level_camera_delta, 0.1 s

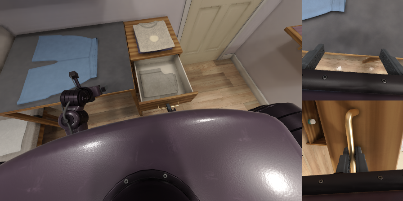R 121 721 258, -19 38 91, -7 -93 37, 10. L -312 520 288, -13 77 62, 98 0 20, 110. Base. Camera 775, 0 92 39, 100 0 0

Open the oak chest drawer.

R500498492500500500490 L500500500500500500500 B500500500
